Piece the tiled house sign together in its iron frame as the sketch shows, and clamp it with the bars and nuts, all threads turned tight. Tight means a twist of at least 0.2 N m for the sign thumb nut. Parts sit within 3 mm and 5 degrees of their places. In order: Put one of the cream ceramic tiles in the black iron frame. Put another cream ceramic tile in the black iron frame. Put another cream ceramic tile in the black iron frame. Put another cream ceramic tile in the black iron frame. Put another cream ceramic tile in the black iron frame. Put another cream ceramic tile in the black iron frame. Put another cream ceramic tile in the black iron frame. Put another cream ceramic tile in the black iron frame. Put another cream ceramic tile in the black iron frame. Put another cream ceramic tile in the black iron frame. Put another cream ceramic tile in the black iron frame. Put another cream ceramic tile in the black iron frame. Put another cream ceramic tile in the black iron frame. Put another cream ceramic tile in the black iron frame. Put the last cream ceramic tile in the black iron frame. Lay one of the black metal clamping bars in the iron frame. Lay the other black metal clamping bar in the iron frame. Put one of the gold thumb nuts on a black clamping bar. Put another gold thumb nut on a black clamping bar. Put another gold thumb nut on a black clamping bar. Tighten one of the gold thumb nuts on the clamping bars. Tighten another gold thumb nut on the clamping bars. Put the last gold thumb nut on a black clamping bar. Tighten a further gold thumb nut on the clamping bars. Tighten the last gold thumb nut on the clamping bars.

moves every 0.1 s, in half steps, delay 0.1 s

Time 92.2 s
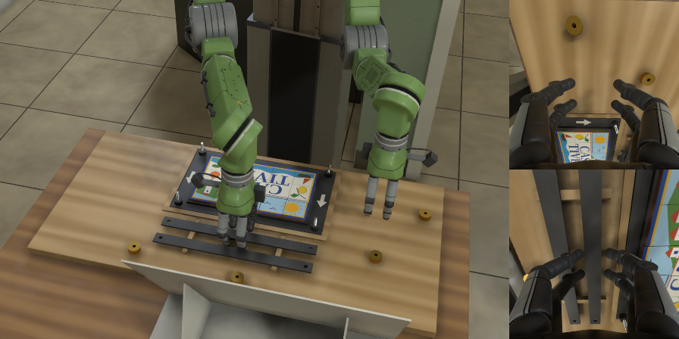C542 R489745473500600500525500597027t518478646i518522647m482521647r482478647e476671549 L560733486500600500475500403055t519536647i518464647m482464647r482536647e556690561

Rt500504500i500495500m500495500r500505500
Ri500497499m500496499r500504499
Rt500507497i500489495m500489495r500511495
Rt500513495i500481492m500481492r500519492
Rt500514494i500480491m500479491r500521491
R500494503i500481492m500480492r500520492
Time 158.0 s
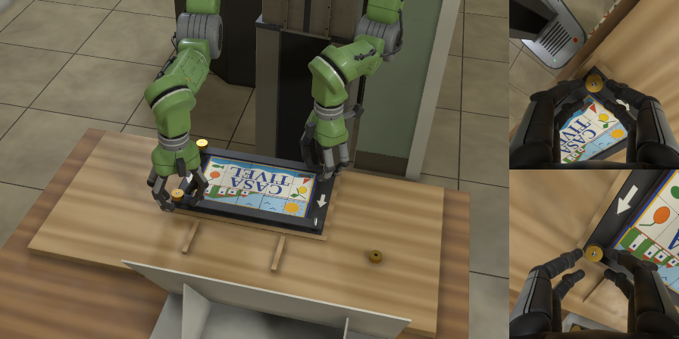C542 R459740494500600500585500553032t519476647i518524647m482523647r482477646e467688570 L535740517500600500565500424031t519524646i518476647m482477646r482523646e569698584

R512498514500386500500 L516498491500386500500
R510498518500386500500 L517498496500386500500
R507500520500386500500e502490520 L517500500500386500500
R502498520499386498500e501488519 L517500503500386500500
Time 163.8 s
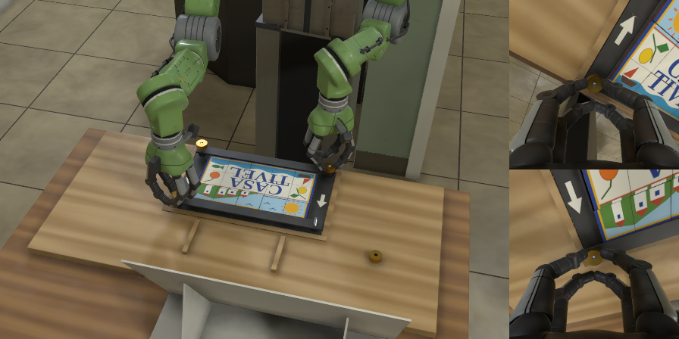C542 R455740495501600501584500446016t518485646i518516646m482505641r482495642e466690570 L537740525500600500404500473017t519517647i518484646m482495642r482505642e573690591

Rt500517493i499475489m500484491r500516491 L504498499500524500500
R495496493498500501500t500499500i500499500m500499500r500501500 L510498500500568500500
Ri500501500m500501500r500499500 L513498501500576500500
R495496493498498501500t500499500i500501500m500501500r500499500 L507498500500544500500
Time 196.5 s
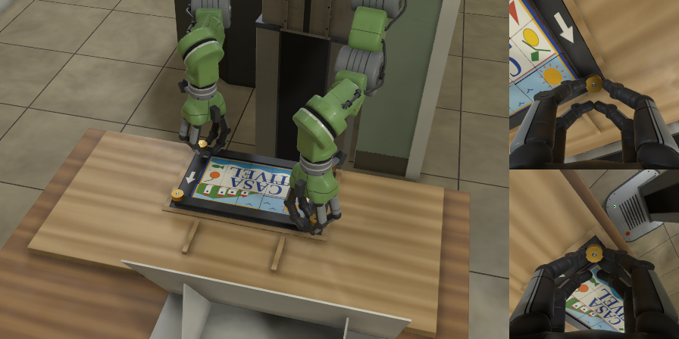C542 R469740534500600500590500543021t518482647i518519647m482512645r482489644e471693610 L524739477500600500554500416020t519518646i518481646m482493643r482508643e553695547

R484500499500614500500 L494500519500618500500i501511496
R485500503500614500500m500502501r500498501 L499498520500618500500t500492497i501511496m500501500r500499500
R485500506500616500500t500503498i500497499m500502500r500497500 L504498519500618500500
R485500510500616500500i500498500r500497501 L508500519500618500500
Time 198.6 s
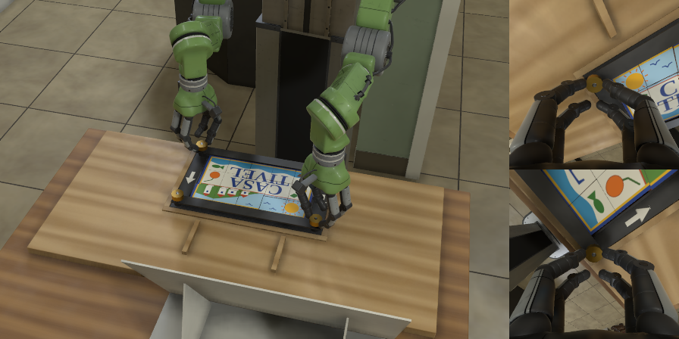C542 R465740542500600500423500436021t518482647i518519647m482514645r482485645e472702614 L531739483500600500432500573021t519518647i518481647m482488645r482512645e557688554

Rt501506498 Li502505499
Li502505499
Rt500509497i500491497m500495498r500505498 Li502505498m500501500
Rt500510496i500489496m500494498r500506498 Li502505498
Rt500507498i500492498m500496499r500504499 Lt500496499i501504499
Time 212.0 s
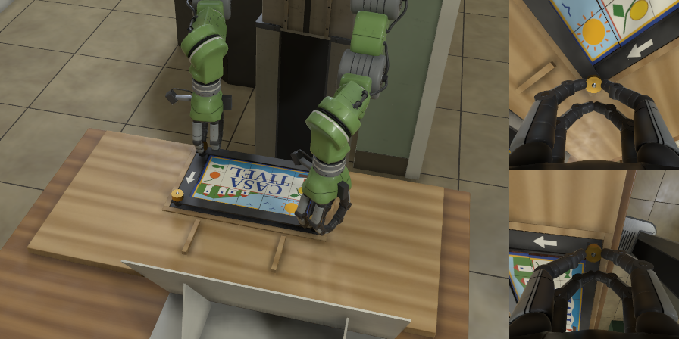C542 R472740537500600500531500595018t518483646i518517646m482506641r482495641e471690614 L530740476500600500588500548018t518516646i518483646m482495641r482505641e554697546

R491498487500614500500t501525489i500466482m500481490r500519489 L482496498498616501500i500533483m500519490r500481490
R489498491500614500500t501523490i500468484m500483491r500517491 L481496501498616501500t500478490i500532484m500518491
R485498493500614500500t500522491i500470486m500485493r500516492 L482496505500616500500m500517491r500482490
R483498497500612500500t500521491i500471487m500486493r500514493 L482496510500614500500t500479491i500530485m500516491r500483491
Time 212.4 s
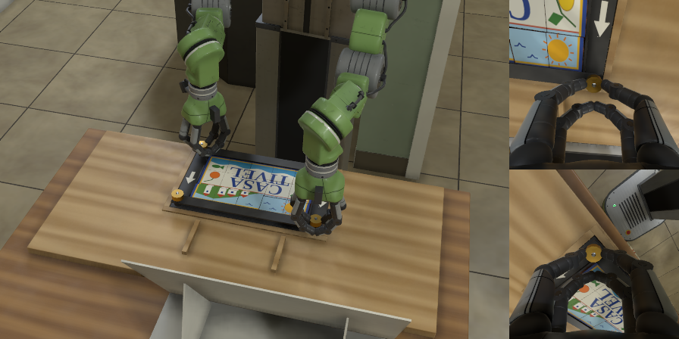C542 R469740534500600500591500541018t518483647i518517646m482506641r482495642e471693610 L527740475500600500594500466018t518516646i518483646m482495642r482505642e553696546

R483498500500614500500t500519492i500473488m500488494r500513494 L485496513500614500500t500480491i500529486m500515492r500485492
R483498504500612500500t500517493i500475489m500490495r500510495 L489496515500614500500t500481492i500527487m500514493r500486493
R484498509500612500500t500516494i500477490m500491496r500509496 L491498519500616500500t500482493i500526489m500513494r500487494
R485498510500606500500t500515494i500478491m500493497r500507496 L494496519500616500500i500525489m500512494r500488494
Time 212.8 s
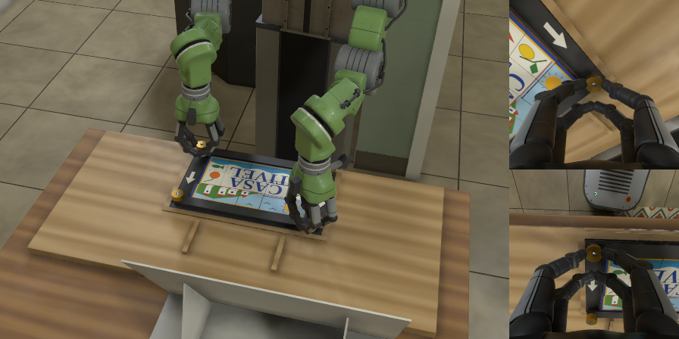C542 R466740535500600500592499461019t518483647i518518646m482506642r482495642e471696610 L524740478500600500537500407018t518517646i518483646m482495642r482506642e553695548

R491498509501568502500t501514495i500479492m500494498r500506497 L499496520500614500500t500483493i500524490m500511495
Rt501513495i500481492m500495498r500505497 L502498520500608500500t500484493i500523490m500509495r500490495
Rt501512495i500482493m500496498r500504498 L502498513500570500500t500486494i500521491m500507496r500492496
Rt500511496m500497499r500503499 Lt499487494i500519492m500506497r500493497
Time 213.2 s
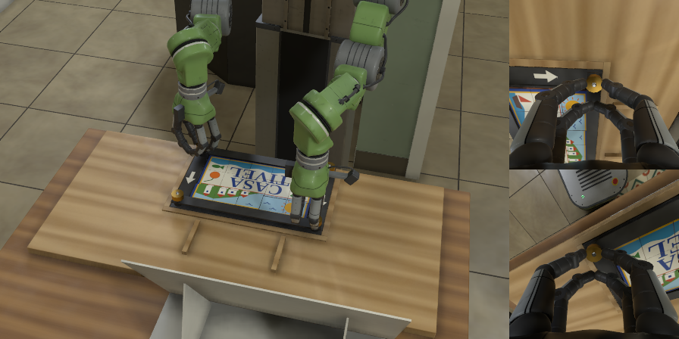C542 R464740535500600500576500435019t518483647i518518647m482506642r482494642e471697610 L524740481500600500467500405018t520517646i518483646m482494642r482506642e554694551

Ri500483494m500498499r500503499 Lt499488495i500518493m500505498r500494498
Rt500510496i500484494 Lr500495498
R500498503500508500500t501513495i500479491m500494497r500507497 L502498503500508500500t499484493i501523490m500510495r500489495
R496498508500548500500t501523489i500465481m500481489r500520488 L506498508500542500500t499474487i501536480m500523486r500477486
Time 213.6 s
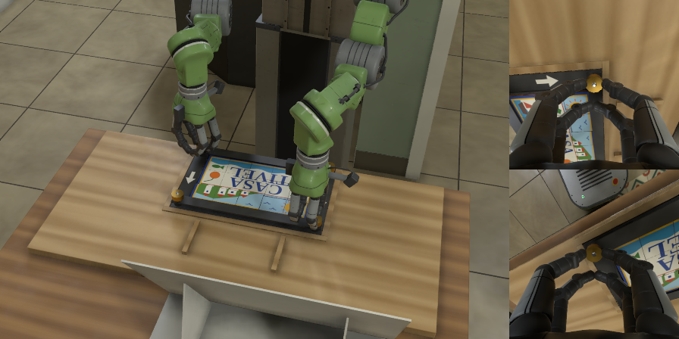C542 R464740535500600500575500434019t518483647i518518647m482507642r482494643e471697610 L524740481500600500464500407018t519517646i518482646m482494642r482506643e554694551

R493498515499592498500t501532482i500455470m500470479r500530478 L506496513500572500500t499468482i501544472m500531479r500469478
R494498519499614498500t500533481i500455469m500470479r500530478 L505496511499556498500t499468481i501544471m500531478
R497498519500612500500t500533481i500454469m500469479r500530478 L503496505500524500500t498467481i501545470m500531478r500469477
R499498513500572500500r500530479 L502496503500506500500i501544471
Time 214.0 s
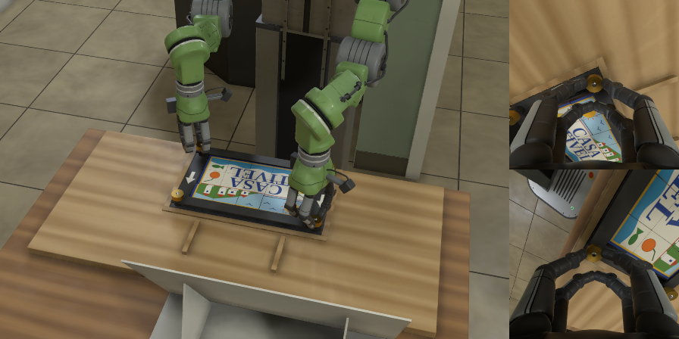C542 R463740538500600500512500401017t518484646i518517646m482505641r482496641e472699612 L525740482500600500435500424017t520516646i518483646m482495642r482505642e554693552

R500498507500528500500 Li501544470
Li501544470
Li501544471
R500498503500502500500 L501496502500504500500i502544471
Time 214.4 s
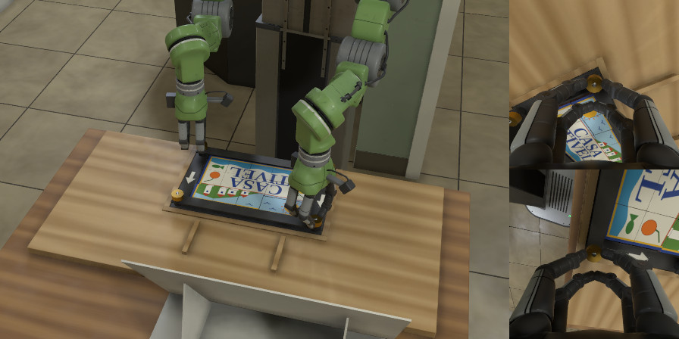C542 R463740539500600500500500400017t517484646i518517646m482505641r482496642e472700612 L525740482500600500434500424017t519516646i518483646m482495642r482505642e554693552

R501498504500514500500 L503496505500520500500i502544471
R502498506500524500500 L505496507499536498500i502545470
R501498504500518500500 L503498505499528498500i502544471
R500498503500508500500 Li502544471
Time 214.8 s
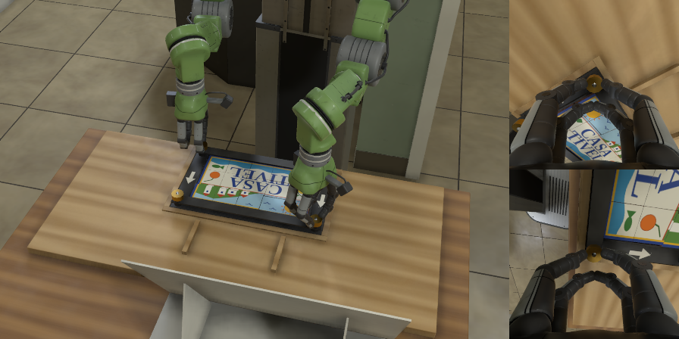C542 R463740539500600500488500401017t517484646i518517646m482505641r482496642e472700613 L525740483500600500423500436017t519516646i518483646m482495642r482505642e555693553

L501496502500504500500i502545470
Li502544470
Li502544470
R501498502500504500500 Lt499474487i502536480m500524485r500475484
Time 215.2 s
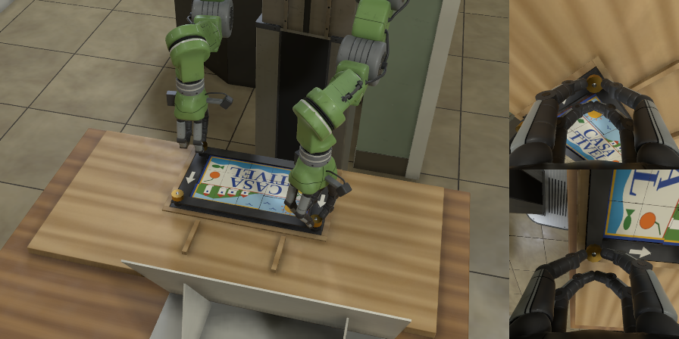C542 R463740539500600500488500401017t517484646i518517646m482505641r482496642e472700613 L525740483500600501423500436017t519516646i518483646m482495642r482505642e555693553

R501498504500516500500 Lt500491497i501513496m500509496r500491496
R500498507500528500500 Lt500501500i500500501m500500501r500501500
R502498506500522500500 Lt500501500i500499500m500499500
R501498504500510500500 L501498502498500501500t499502499i500499499m500499499r500501499
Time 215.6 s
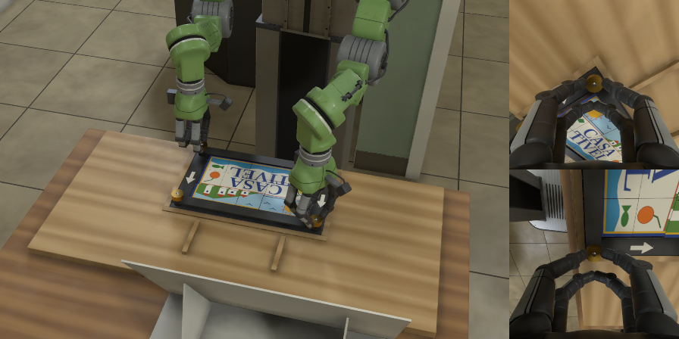C542 R463740540500600500475500403017t517484646i518517646m482505641r482496642e472700613 L525740483500600500422500437022t520518647i518481648m482494643r482507643e555693552

Rt502532482i499454469m500470479 Lt499502499i500499499m500498499r500501499
Ri499454469 L502496503t499505500i500496499m500492501r500507501
Ri498454469 L500480503t499506501i500494500m500488503r500512503
Ri498454469 L504462502500502500500t500504501i500496500m500487504r500513504
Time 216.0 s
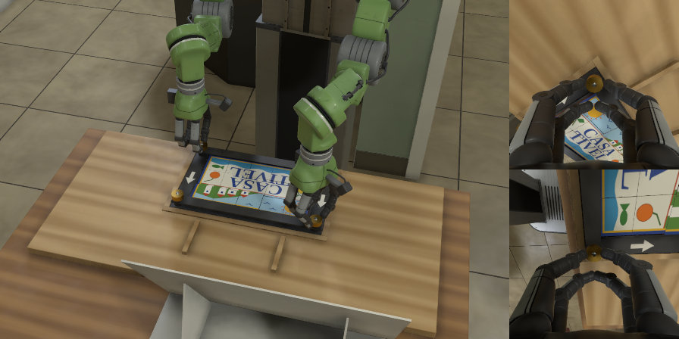C542 R463740540500600500474500403017t518484646i518517646m482505641r482496642e472700613 L525738483499600500423499437030t519523646i518477646m482487643r482512643e555692553

Ri498454469 L524458503t500501500m500490503r500510503
Ri498454469 L549462504m500494502r500506502
Ri498454469 L587456505i500501500m500496501r500504501
Ri498454469 L611450505
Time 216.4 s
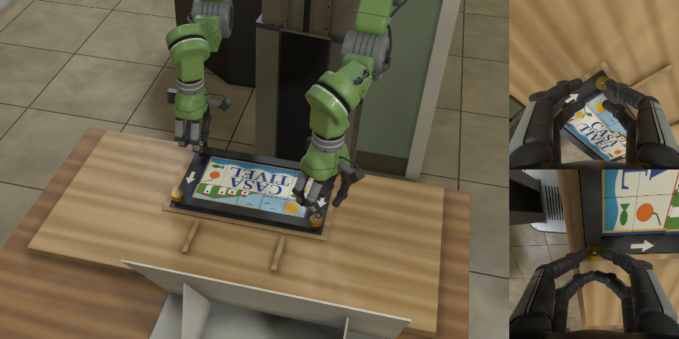C542 R463740540500600500474500403017t518484646i518517646m482505641r482496642e472700613 L535729483499600499422499437032t519524646i518475647m482478647r482522647e558689554

Ri498454469e499502498 L588460504e521464512
Ri498455469 L549476504e509472506
Ri498454469 L518490502e503486500
Ri498454469 L504498502500500497500e499496498
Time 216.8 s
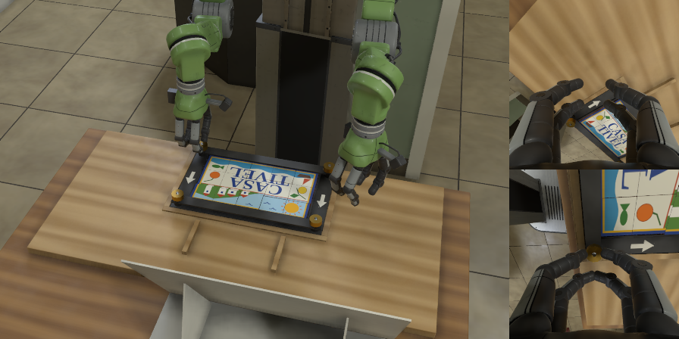C542 R463740540500600500474500403017t518484646i518517646m482505641r482496642e472700613 L548724483499600500422499437032t519524646i518476647m482476647r482524647e561684556

Ri498454469 Le499498498
Ri498454469 L500498503
Ri498455469
Ri498454469
R500498503500508500500i498454469
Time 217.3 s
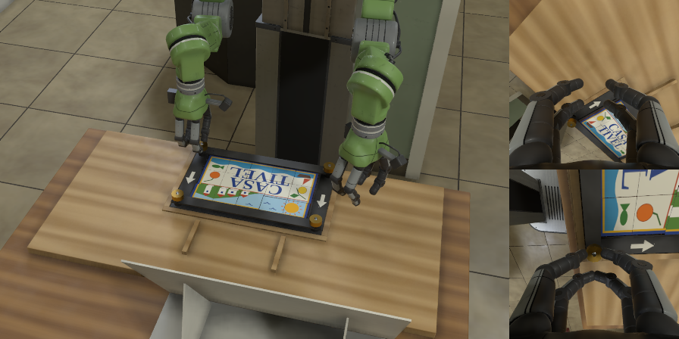C542 R463740540500600500474500403017t518484646i518517646m482505641r482496642e472700613 L548724483500600500422500437032t519524646i518476647m482476647r482524647e561684556

R501498504499516498500i498454469
R501496504499518498500i498454468
Ri498454469
Ri498454468
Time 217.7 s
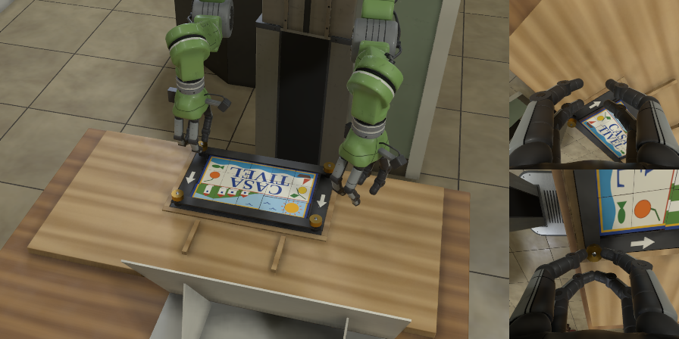C542 R463740540500600500466500406017t518484646i518517646m482505641r482496642e472700613 L548724483500600500422500437032t519524646i518476647m482476647r482524647e561684556

Ri498454468
Ri498454468
Ri498454468
Ri498454468
R501496502i498454468
R501494502i498454468
Ri498454468
Ri498454468
Ri498454468
R501496502500504500500i498454468
R501496504500512500500i498454468
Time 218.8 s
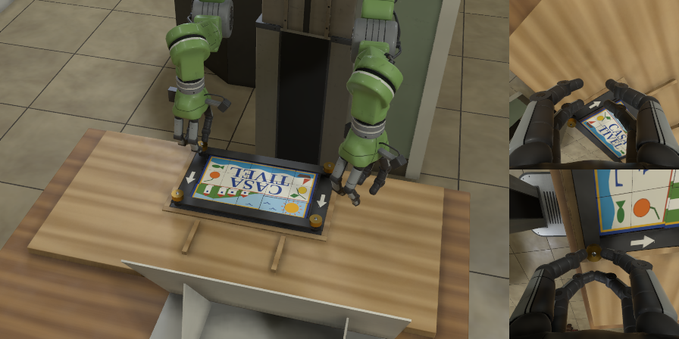C542 R463740540500600500466500406017t518484646i518517646m482505641r482496642e472700613 L548724483500600500422500437032t519524646i518476647m482476647r482524647e561684556

R502494506500518500500i498454468
R501496504500514500500i497454468
Ri497454468
Ri497454468
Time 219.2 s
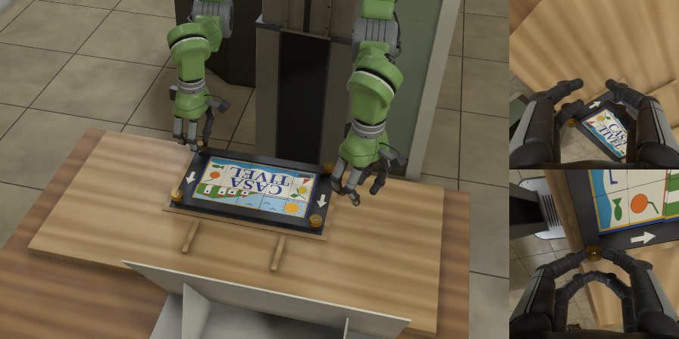C542 R463740541500600501458500409017t518484646i518517646m482505641r482496642e472701613 L548724483500600500422500437032t519524646i518476647m482476647r482524647e561684556

R501496502497502500500i497454468
Ri497454468
Ri497454468
Rt501525488i498463478m500477485r500524485
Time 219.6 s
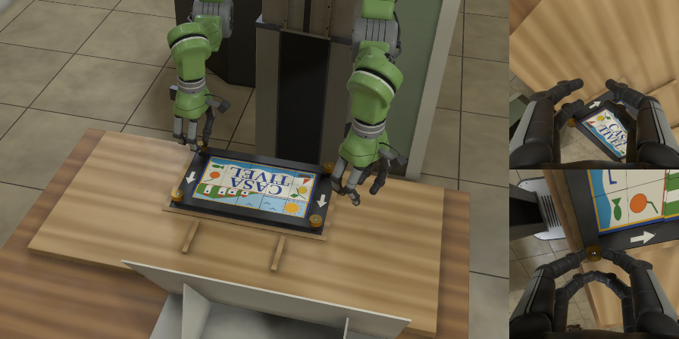C542 R463740541500600500458500409017t518484646i518517646m482505641r482496642e472701614 L548724484500600500422500437032t519524646i518476647m482476647r482524647e561684556

Rt500509497i499486495m500491496r500509496
Rt500499500i500500501m500500501r500500501
Rt500499500i500501500m500501500r500499500
R500496503500500500500t501499499i500502499m500501499r500499499
Rt500499499i500502499m500501499r500499499
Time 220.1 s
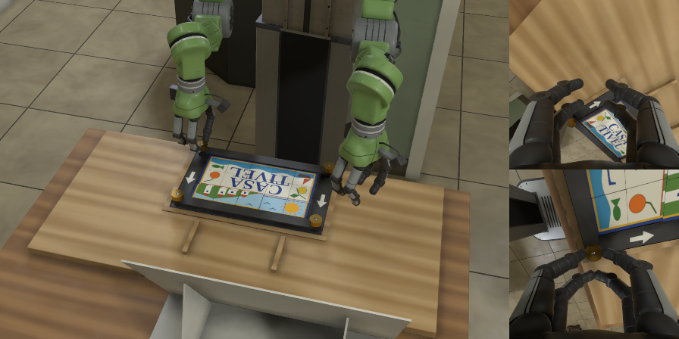C542 R463739540500600500457499410022t517481647i518519647m482507643r482493643e472701614 L548724484500600500422500437032t519524646i518476647m482476647r482524647e561684556

R500496503t500495500i500505500m500508501r500492501
R501482502t501494500i500506500m500512503r500488503
R497466502500502500500t501496500i500503500m500513503r500487503
R479464498m500510503r500490503
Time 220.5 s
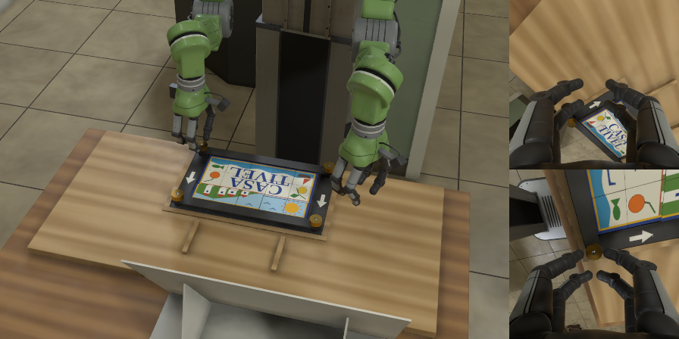C542 R463737540500600500457499409032t518476647i518524647m482515644r482485644e472699613 L548724483500600500422500437032t519524646i518476647m482476647r482524647e561684556

R458474493m500506502r500493502
R431478485
R407476479
R390470475m500501500
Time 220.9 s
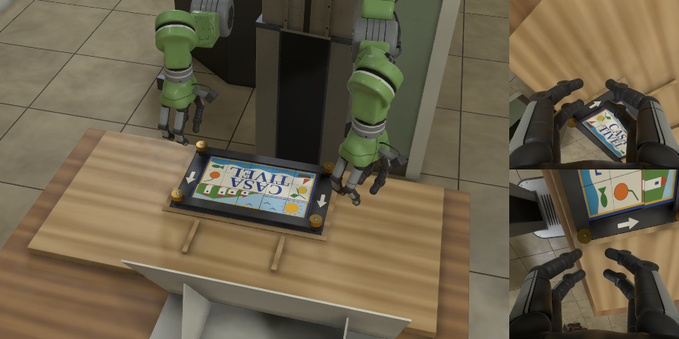C542 R452731538500600500457500410032t518476646i518524646m482523646r482477646e470696606 L548724484500600500422500437032t519524646i518476647m482476647r482524647e561684556

R385468475
R395470478
R413476483
R440482488
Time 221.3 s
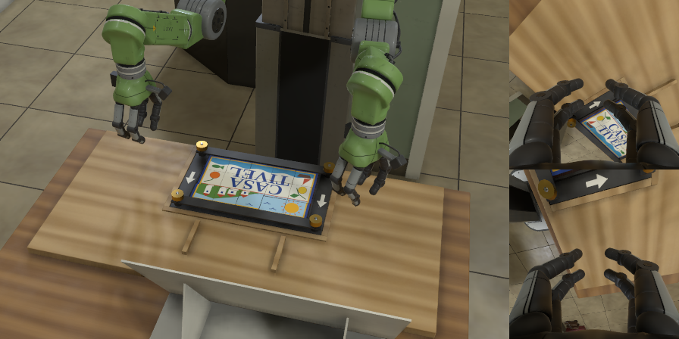C542 R430725533501600500457500410032t518476646i518524646m482523646r482477647e463690595 L548724483500600500422500437032t519524646i518476647m482476647r482524647e561684556

R467488494
R487492499
hold
R501500502
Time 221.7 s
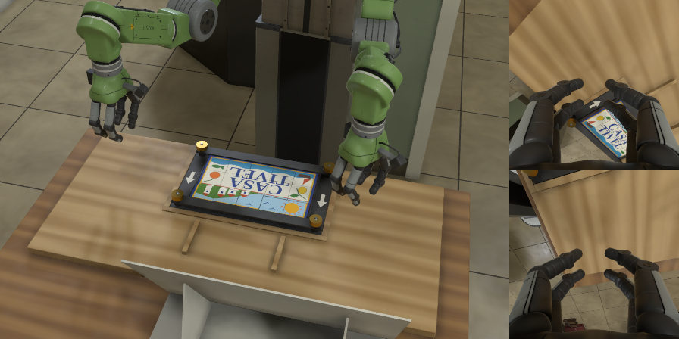C542 R423723531500600500457500410032t518476646i518524646m482523646r482477647e461689592 L548724484500600500422500437032t519524646i518476647m482476647r482524647e561684556

hold
hold
R501498502
hold
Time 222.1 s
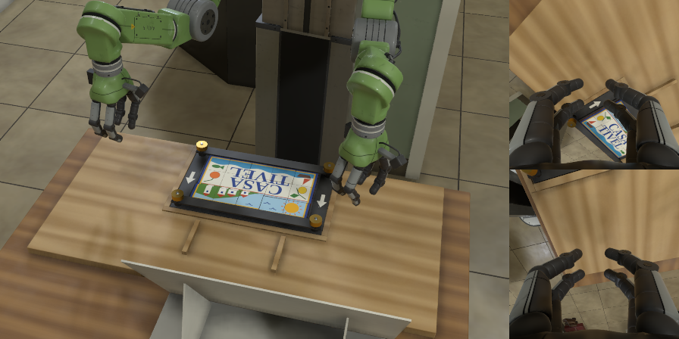C542 R423723531500600500457500410032t518476646i518524646m482523646r482477647e461689592 L548724484500600500422500437032t519524646i518476647m482476647r482524647e561684556

hold
hold
hold
hold
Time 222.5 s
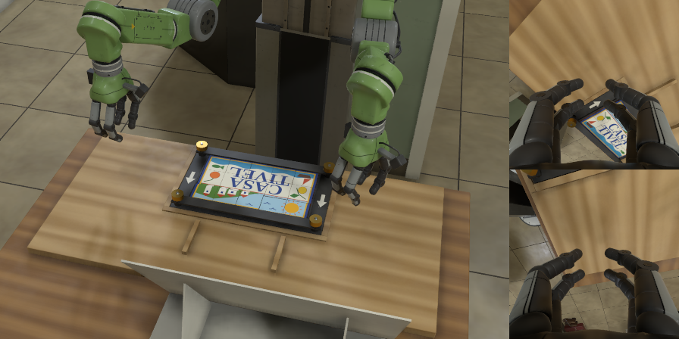C542 R423723531500600500457500410032t518476646i518524646m482523646r482477647e461689592 L548724484500600500422500437032t519524646i518476647m482476647r482524647e561684556

hold
hold
hold
hold
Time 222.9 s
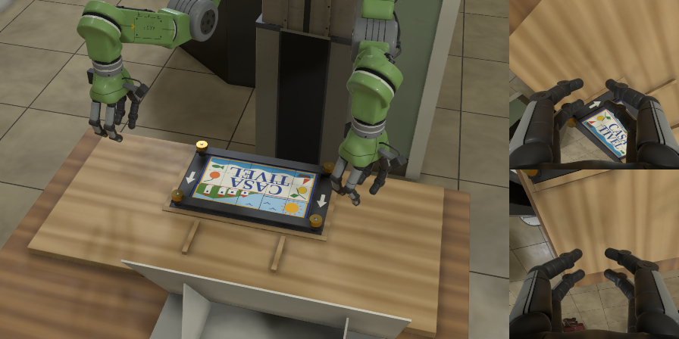C542 R423723531500600500457500410032t518476646i518524646m482523646r482477647e461689592 L548724484500600500422500437032t519524646i518476647m482476647r482524647e561684556

done
